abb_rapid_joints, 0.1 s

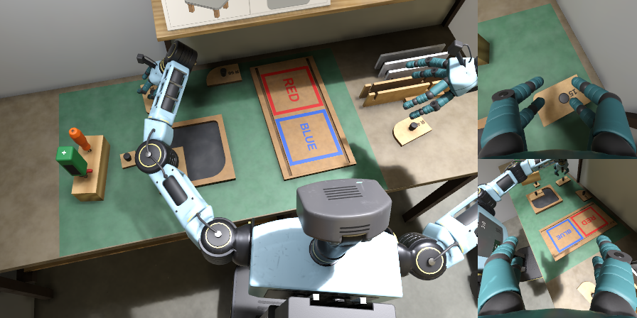R joints 114 56 -63 81 135 -101 66, 429 -200 1154, 8 73 -68, 97 -20 -10, 112, tips 19 -66 131, 19 66 131, -19 66 131, -19 -66 131. L joints 87 48 -72 61 -140 104 -4, 587 524 885, 6 63 -77, 99 -10 0, 40, tips 19 28 131, 19 -28 131, -19 -28 131, -19 28 131. Torso joints 503. Base. Camera -129 171 1884, 43 3 -90, 7 -100 0
T_ROB_R: MoveAbsJ [114.4,55.5,-63.3,80.8,135.2,-101.0,66.2], vmax, fine, tool0;
T_ROB_R: g_MoveTo 111.7;
T_ROB_R: Set_thumb [18.6,-65.8,131.2];
T_ROB_R: Set_index [18.6,65.7,131.2];
T_ROB_R: Set_middle [-18.6,65.7,131.2];
T_ROB_R: Set_ring [-18.6,-65.7,131.2];
T_ROB_L: MoveAbsJ [87.3,47.7,-71.5,61.2,-140.2,104.4,-3.8], vmax, fine, tool0;
T_ROB_L: g_MoveTo 39.9;
T_ROB_L: Set_thumb [18.6,28.3,131.2];
T_ROB_L: Set_index [18.6,-27.8,131.2];
T_ROB_L: Set_middle [-18.6,-28.2,130.9];
T_ROB_L: Set_ring [-18.6,27.7,131.1];
Set_torso [503.5];
Set_base [0.0,0.0,0.0];

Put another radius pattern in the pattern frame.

T_ROB_R: MoveAbsJ [114.5,55.7,-63.6,81.1,135.4,-100.8,66.1], vmax, fine, tool0;
T_ROB_L: MoveAbsJ [91.0,40.8,-77.1,48.2,-140.1,102.5,-1.7], vmax, fine, tool0;
T_ROB_L: g_MoveTo 39.7;
T_ROB_L: Set_index [18.6,-27.9,131.2];
T_ROB_L: Set_middle [-18.6,-28.6,130.8];
T_ROB_L: Set_ring [-18.6,27.5,131.0];
Set_torso [504.4];
